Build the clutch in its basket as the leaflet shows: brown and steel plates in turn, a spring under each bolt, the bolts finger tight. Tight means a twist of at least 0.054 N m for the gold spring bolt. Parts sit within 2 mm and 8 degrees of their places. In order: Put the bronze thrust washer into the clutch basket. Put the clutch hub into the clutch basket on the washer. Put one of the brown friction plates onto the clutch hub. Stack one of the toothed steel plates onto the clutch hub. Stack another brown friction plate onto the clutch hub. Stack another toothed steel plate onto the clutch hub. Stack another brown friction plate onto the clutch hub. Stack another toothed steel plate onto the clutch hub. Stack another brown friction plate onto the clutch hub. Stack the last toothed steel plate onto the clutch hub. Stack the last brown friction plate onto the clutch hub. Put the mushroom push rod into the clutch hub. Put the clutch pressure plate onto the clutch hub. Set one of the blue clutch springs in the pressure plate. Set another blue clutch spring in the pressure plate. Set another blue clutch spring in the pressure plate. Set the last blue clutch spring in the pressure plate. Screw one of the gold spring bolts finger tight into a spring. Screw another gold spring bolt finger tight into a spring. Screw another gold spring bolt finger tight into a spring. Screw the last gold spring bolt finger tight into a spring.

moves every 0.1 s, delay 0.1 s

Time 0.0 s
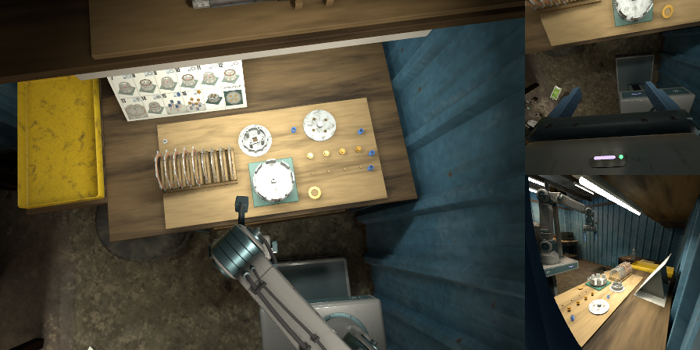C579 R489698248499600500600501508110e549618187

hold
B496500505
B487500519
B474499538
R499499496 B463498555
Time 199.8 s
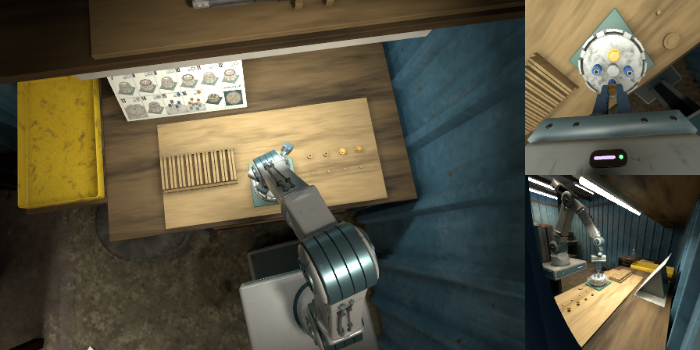C579 R504754294500600500582500443012e526627245

R500501500500548499500
R500501500501549499500
R501501500501549500500
R501501500501548500500
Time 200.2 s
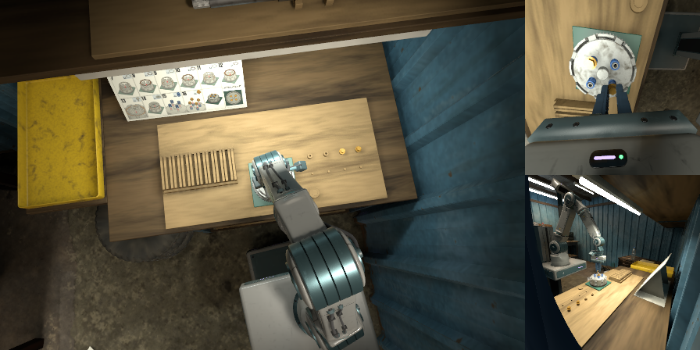C579 R504754294501600500525500403012e521627243

R501501500501548500500
R500501500501549499500
R500501500500549499500
R501501500500548500500
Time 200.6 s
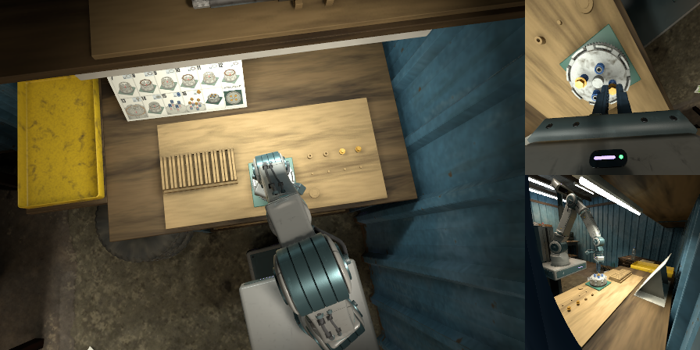C579 R504754294501600500448500415012e515628240

R501501500500534500500
R501501500500515500500
hold
hold
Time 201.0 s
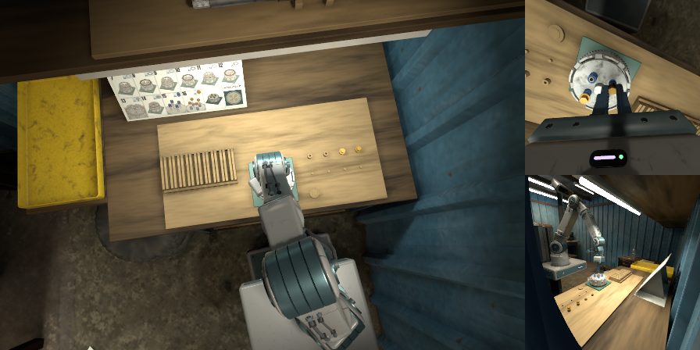C579 R504754294500600499419499442012e513628240

R500501500500500499512
hold
R500500500
hold
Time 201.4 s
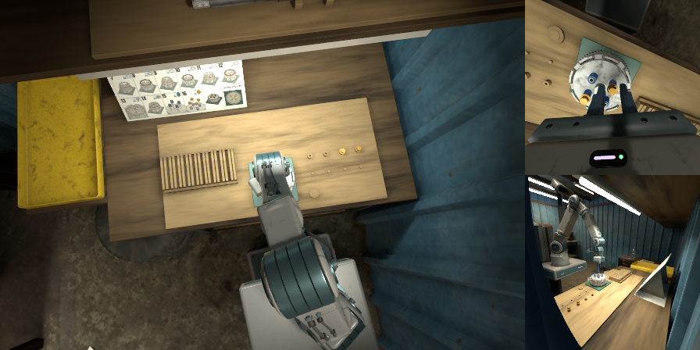C579 R504754294501600499418500442024e513629240

R500499500500492500500
R500500500500472501500
R500499500500453501500
R501499500499444501500
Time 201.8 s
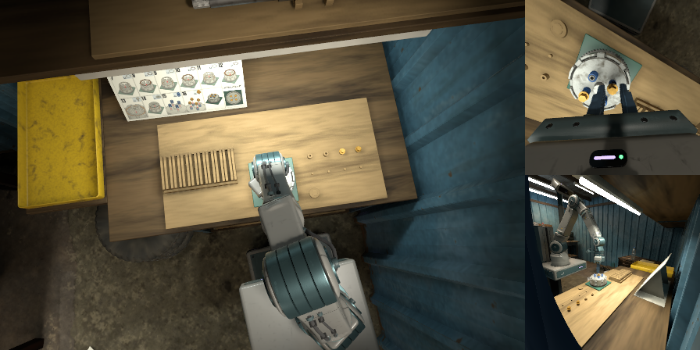C579 R504754294501600499429500429024e514628240

R500500500499442500500
R500500500499443501500
R500500500499443501500
R501500500499443501500
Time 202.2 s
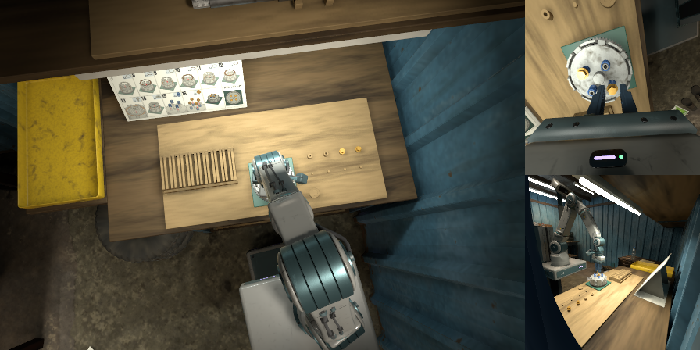C579 R504754294501600499504499400024e519628242

R500500500499443501500
R500500500499443501500
R500500500499443501500
R500500500500443501500
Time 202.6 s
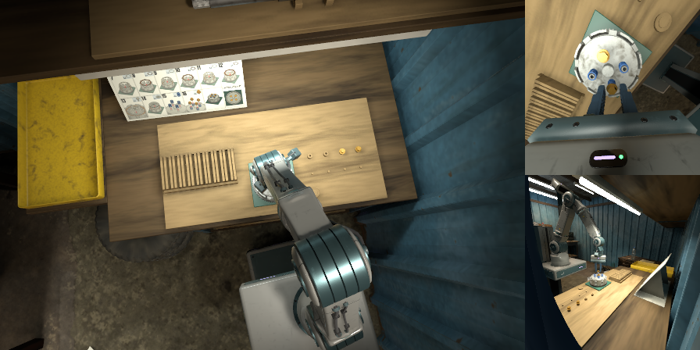C579 R504754294500600499577499436024e525627244

R500500500500442501500
R500500499499442500500
R500500500499443500500
R500500500499443501500
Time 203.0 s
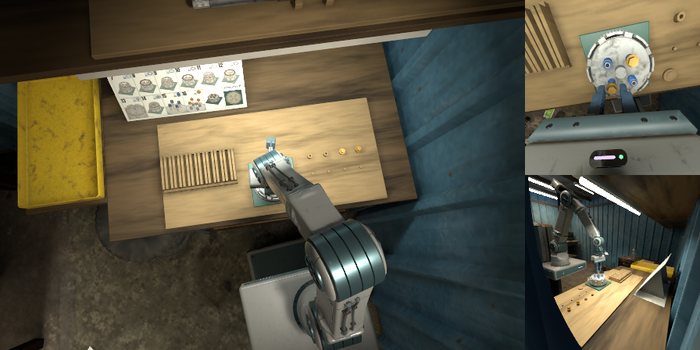C579 R504754294501600499599500515024e530627246

R500500500500443501500
R500500500500443501500
R500500500500443501500
R500500500499443501500
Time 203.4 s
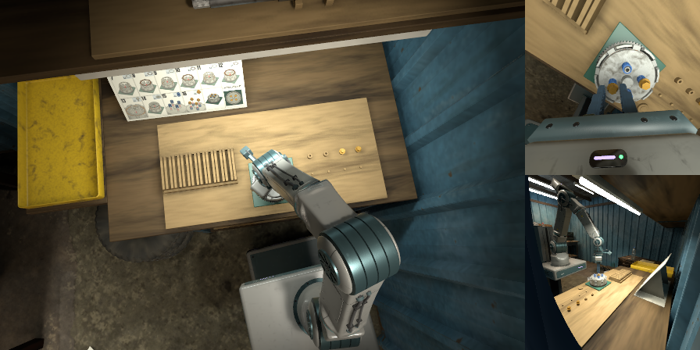C579 R504754294500600499546500589024e536628249

R501500500500443500500
R500500500500443501500
R500500500500443501500
R500499500500443501500
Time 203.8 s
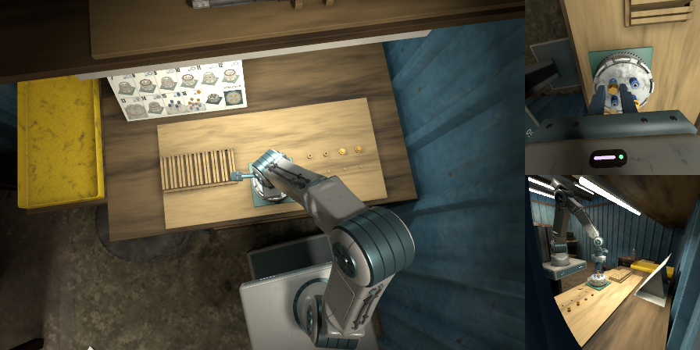C579 R504754294501600499475501597024e541629251

R500500500500443500500e520506509
R500500500500443500500
R500500500500443501500
R500500500500443501500
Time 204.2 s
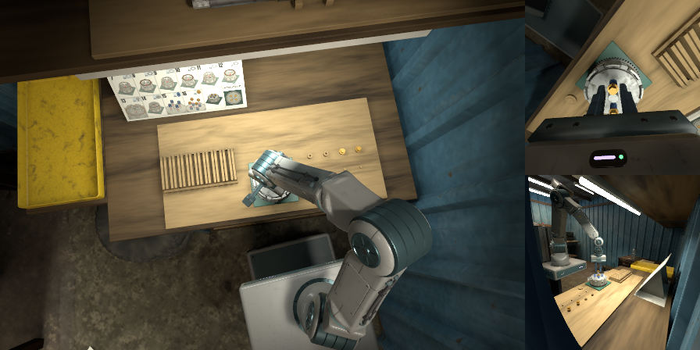C579 R504754294501600500411501546024e549632255

R500500500499443501500
R500500500499443501500
R500500500500450501500
R500500500501470500500
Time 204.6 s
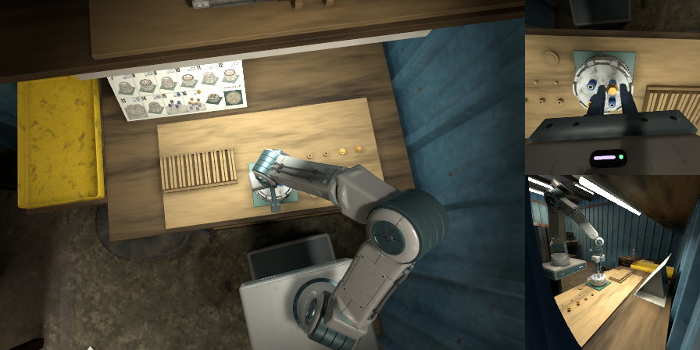C579 R504754294500600499406500465024e558636259

R500500500
R500500500500499500500
hold
R500500500
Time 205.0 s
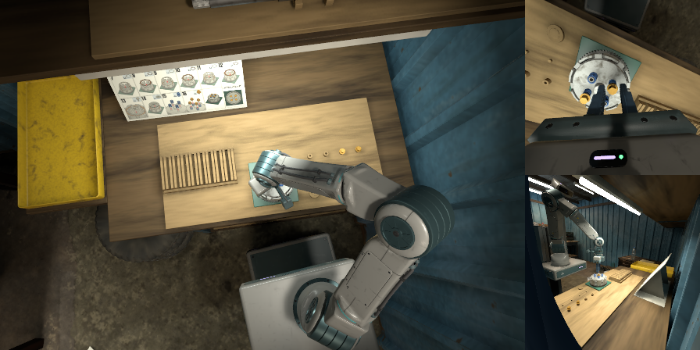C579 R504754294501600500419500442024e560637261

R500500500500500500485
hold
R500500500
hold
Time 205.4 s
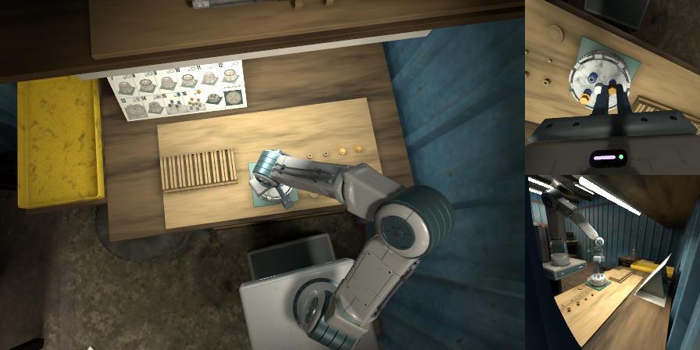C579 R504754294501600500419500442012e560637261

hold
R500501500
hold
R500502500
R500502500500506500500
R500501500500523500500
R500501500500540500500
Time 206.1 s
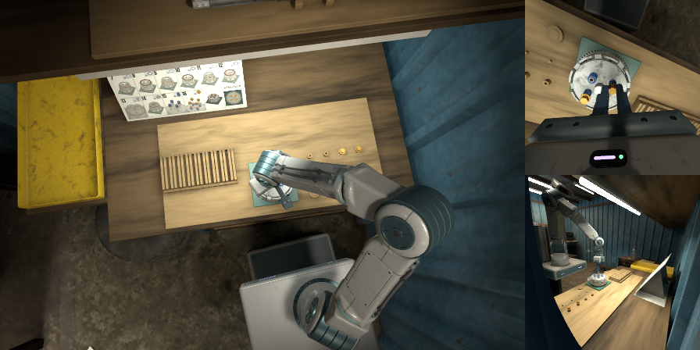C579 R504754294501600500417500444012e560637260

R500501500500547500500
R500501500500548499500
R501501500500548499500
R501501500500548499500
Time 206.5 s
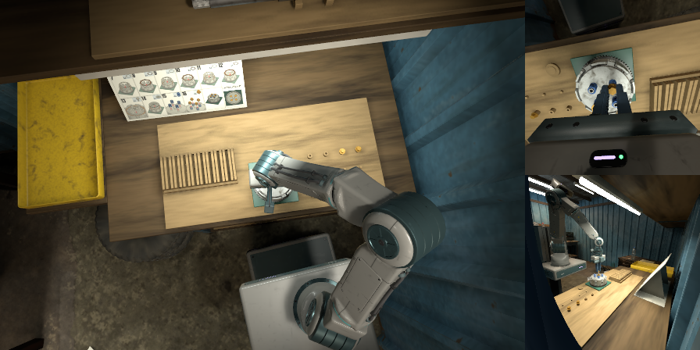C579 R504754294500600500400501503012e553633257

R501501500500548500500
R501501500500548499500
R501501499500548499500
R501501499500547499500
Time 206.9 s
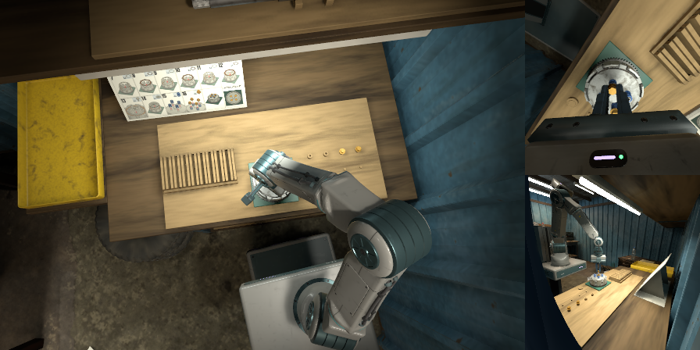C579 R504754294500600500426500567012e546631253

R501501499500547500500
R501501499500548500500
R501501499500548499500
R501501499499548499500
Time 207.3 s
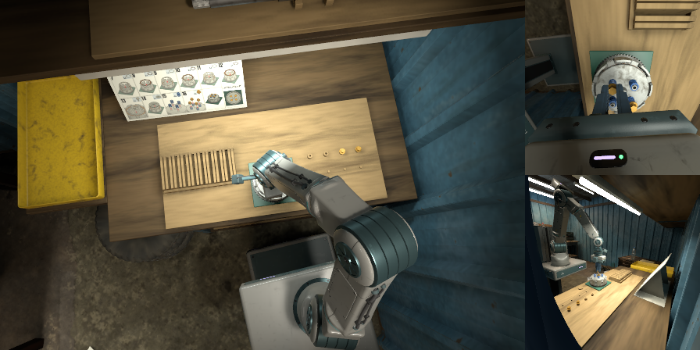C579 R504754294499600500486500599012e540629250

R502501499500547499500
R502502499500547499500
R501501499500548499500
R501501499500548500500
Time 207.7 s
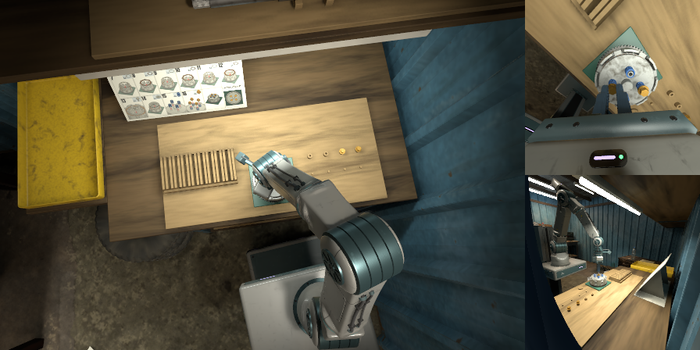C579 R504754294500600501553499585012e535628248

R501501499500548499500
R501501499500547499500
R501502499500547499500
R501502499500548499500
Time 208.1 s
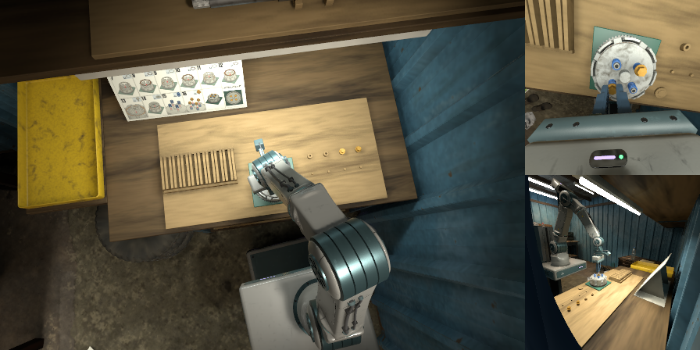C579 R504754294501600501597499523012e529627246

R501501499500548499500
R501501499500547499500
R501501499501547499500
R501501499501548499500
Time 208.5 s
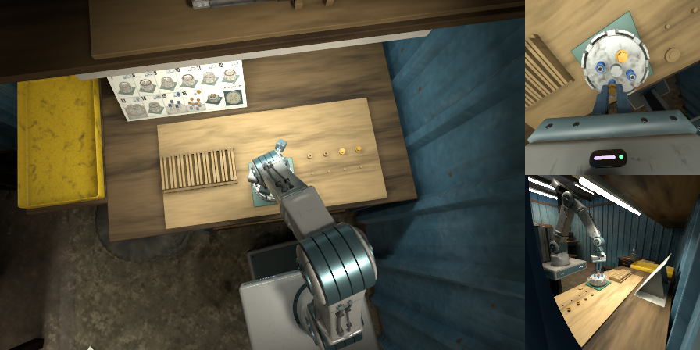C579 R504754294501600500593499463012e525627244

R501502500500548499500
R501501500500548499500
R501501499500547499500
R501501499501547499500
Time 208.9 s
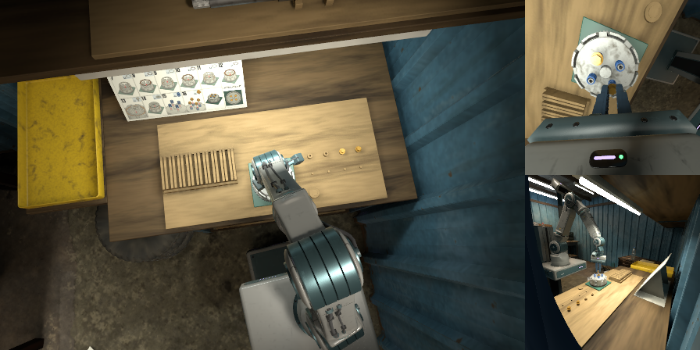C579 R504754294502600499547499412012e521628243

R501501499501548499500
R501501499500548499500
R501501500500547500500
R501501500501547500500
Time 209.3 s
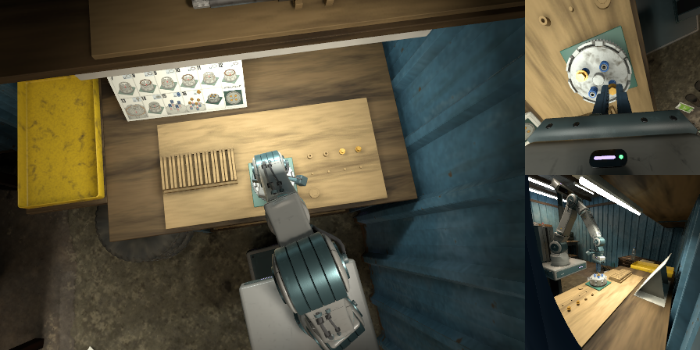C579 R504754294501600499479499402012e516628241

R500501500501548499500
R500501500501542499500
R501501500500524499500
R501501500500508500500
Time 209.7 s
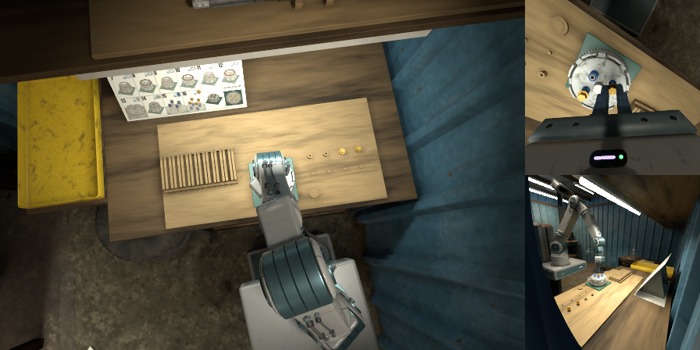C579 R504754294500600498423499436012e512629239

hold
hold
R501501500500500500512
hold
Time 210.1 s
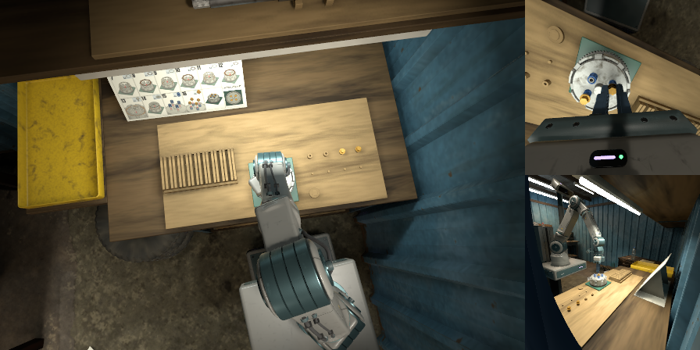C579 R504754294500600498418499442012e511629239

hold
hold
R499500500500492500500
R500499500500471500500
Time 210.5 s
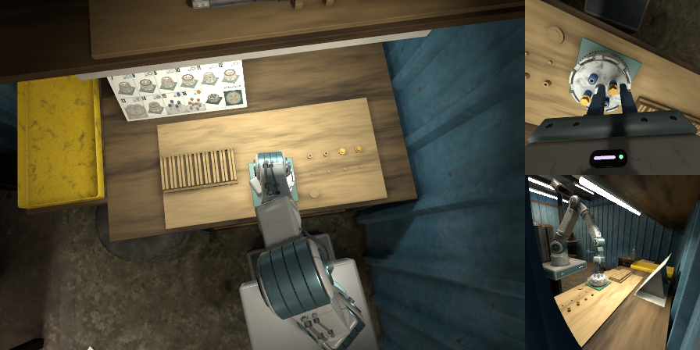C579 R504754294500600498418499442024e511629239

R500499500499452501500
R500499500499444501500
R500500500499443501500
R500500500500443501500
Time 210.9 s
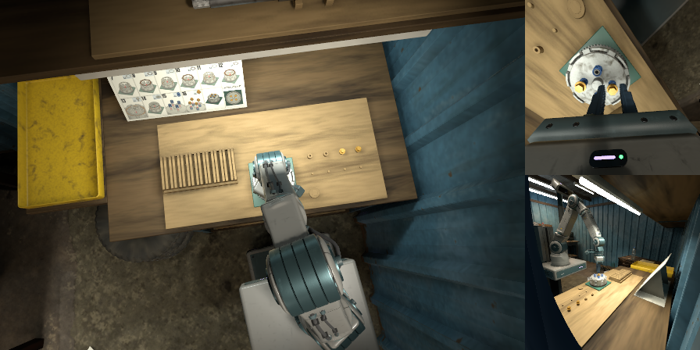C579 R504754294500600498464498407024e515628241

R500500500499443502500
R500500500499443502500
R500500500499443501500
R500500500500443501500
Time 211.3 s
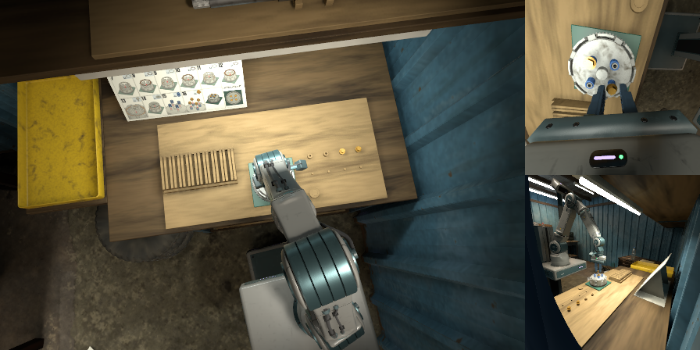C579 R504754294500600498545498411024e521628243

R500499500499443502500
R501500500499443502500
R501500500500443501500
R500500499500443501500
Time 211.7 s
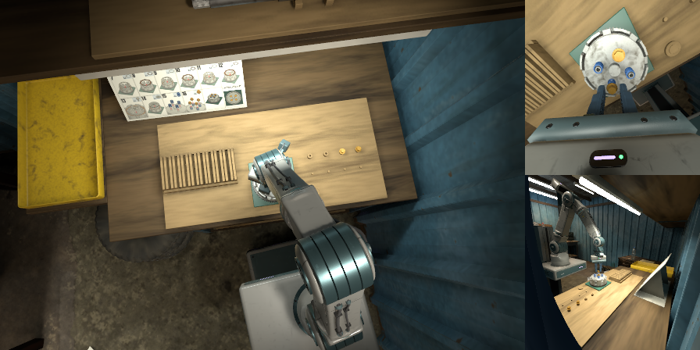C579 R504754294500600498596500473024e526628245

R499500500499443501500
R500500500499443501500
R500500500500443501500
R500500500500442502500
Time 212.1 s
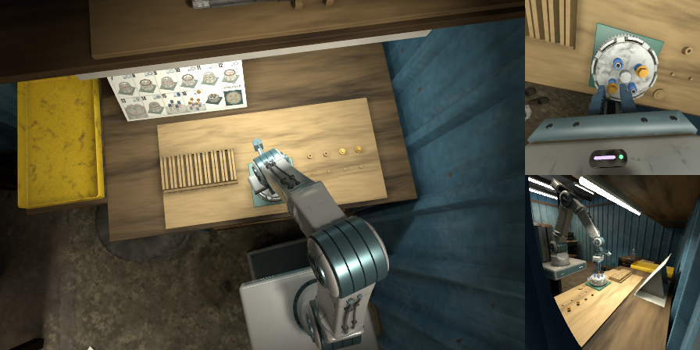C579 R504754294500600498584501554024e531628247

R500500500500442502500
R500500500500443501500
R500500500500443501500
R500500500500443501500
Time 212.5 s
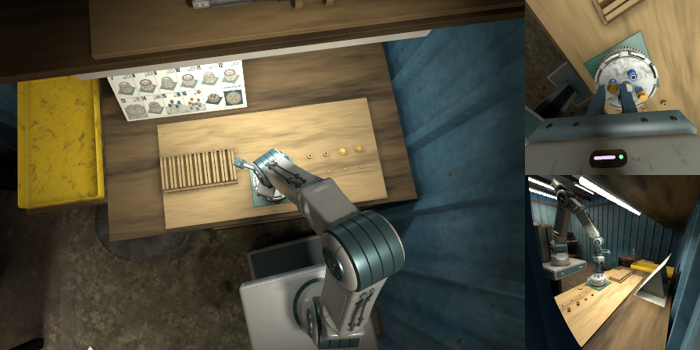C579 R504754294500600499516501599024e536628249

R500500501500443501500
R500500500500443501500
R500500500500443501500
R500500500500443501500
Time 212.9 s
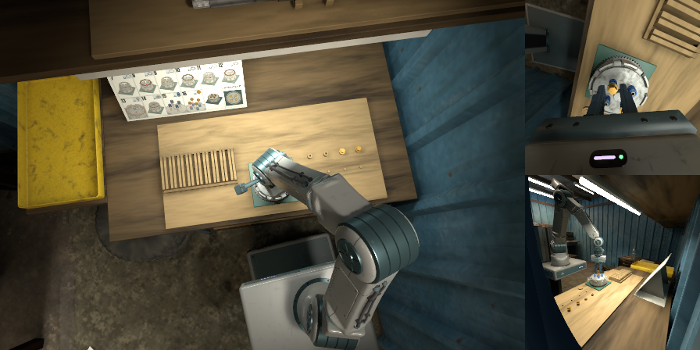C579 R504754294500600499438501578024e542630252

R500500500500443502500
R500500500499443501500
R501500500500443501500
R500500500500443502500
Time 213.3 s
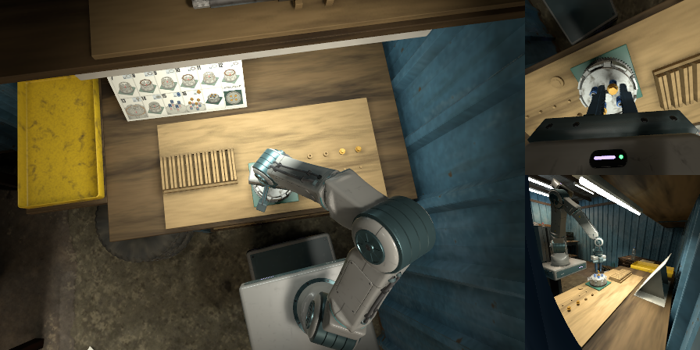C579 R504754294500600498400501506024e550632256

R500500500500450502500
R500500500500471501500
R500500500500490500500
hold
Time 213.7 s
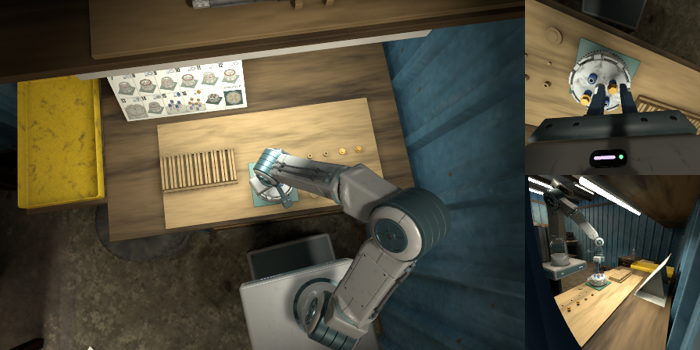C579 R504754294500600498418499443024e558636259

hold
R500500500500501500485
hold
hold
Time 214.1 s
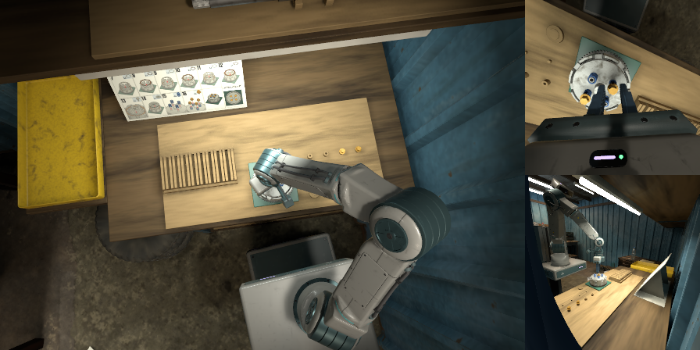C579 R504754294500600498419499442013e557636259

hold
hold
R500501500
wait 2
R501502500500505500500
R501501500500523500500
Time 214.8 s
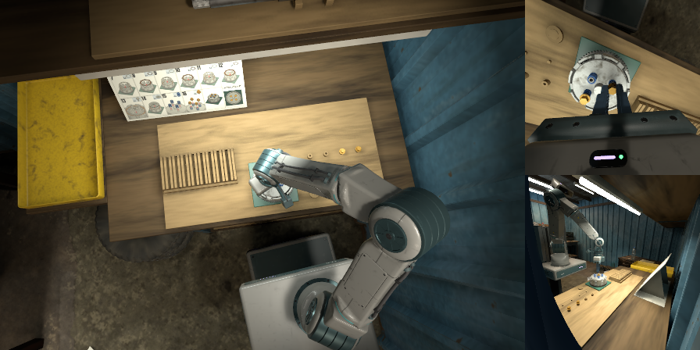C579 R504754294500600498417499444012e557636259

R501501500500539499500
R501501500500547499500
R501502500500548499500
R501501500499548499500
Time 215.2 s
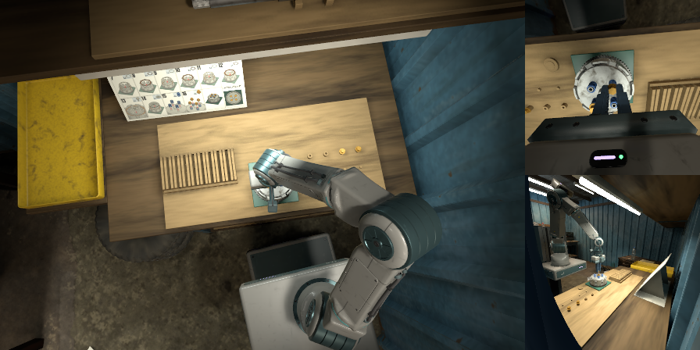C579 R504754294499600499400499503012e551632256

R501501500499548499500
R501502500500548499500
R501501500500548498500
R501501500499548498500
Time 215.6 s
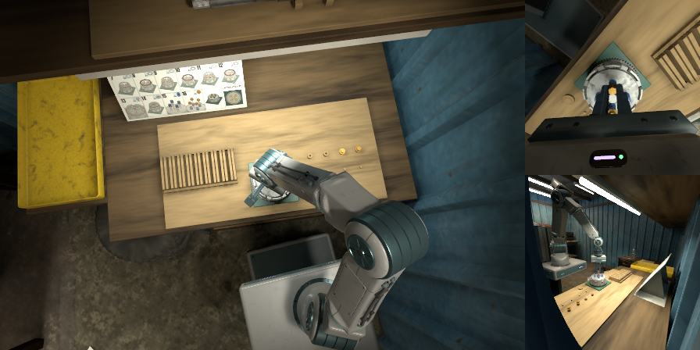C579 R504754294499600499420500560012e546631254

R501501500499548499500
R501501500500548499500
R501501500500548498500
R501501500500548498500
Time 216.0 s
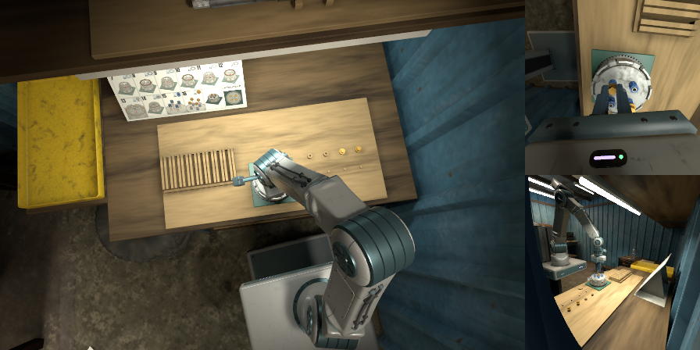C579 R504754294499600499486501599012e538629250

R501501500500547499500
R501501499500547499500
R501502499500548499500
R501502499500548498500
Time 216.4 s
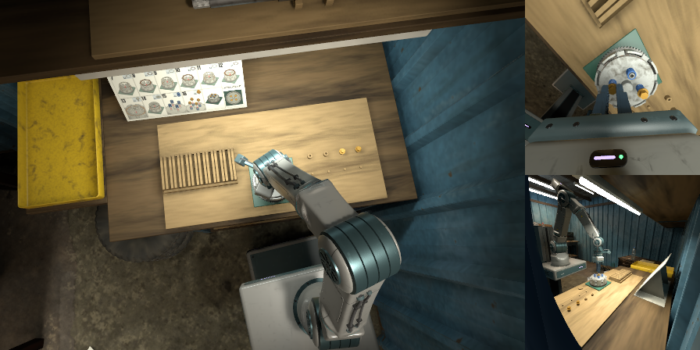C579 R504754294499600500545501589012e534628248

R501501499500547499500
R501501500500547499500
R501501500500548499500
R501501500500548499500
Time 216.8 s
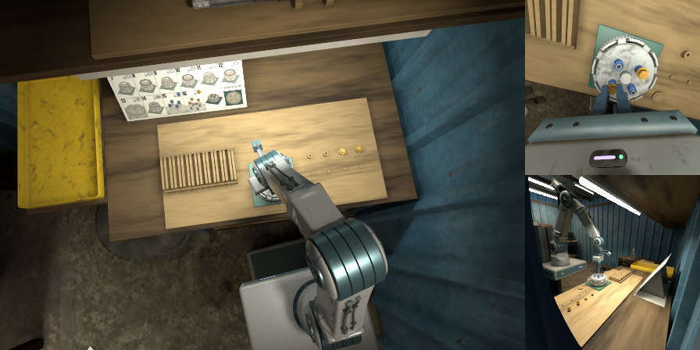C579 R504754294500600500592500540012e530628246

R501501499500547499500
R501501499500547498500
R501501500500548498500
R501501500500548499500
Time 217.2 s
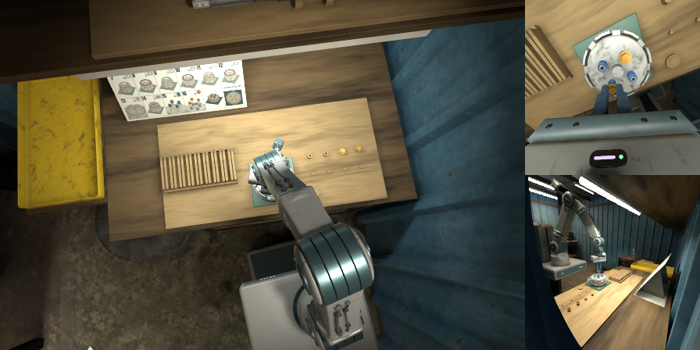C579 R504754294501600499596499472012e525627244

R501501499500547499500
R501501499500547499500
R501502499500548499500
R500501500500548499500
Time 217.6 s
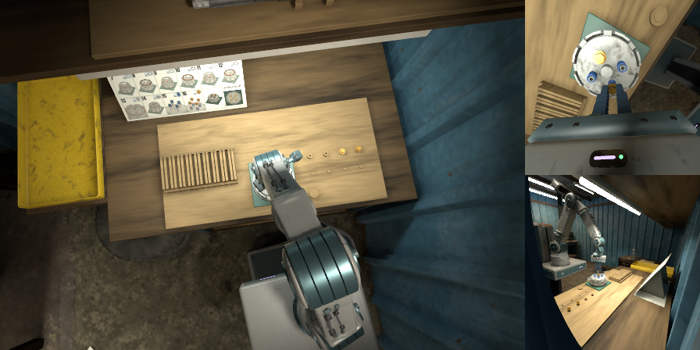C579 R504754294500600499555499417012e520628243

R500501500500547498500
R501501500500547498500
R501501500501548499500
R500501500501548499500
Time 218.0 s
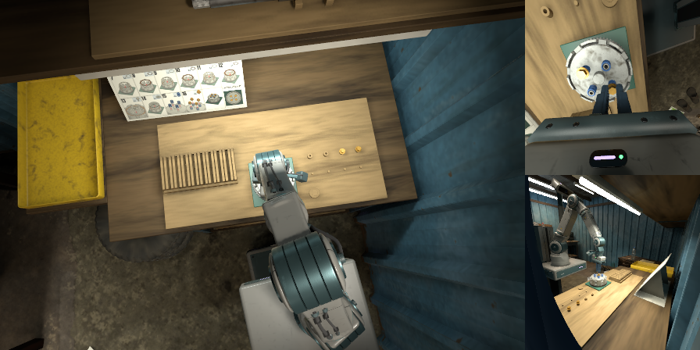C579 R504754294500600498489498401012e516629241

R500501500501547499500
R500502500500547499500
R501501500500542499500
R501501500500525499500
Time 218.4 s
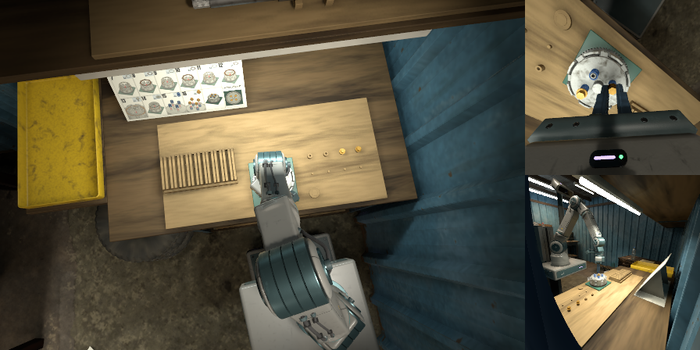C579 R504754294499600498428498431012e511629240

hold
hold
R501501500500499499512
hold
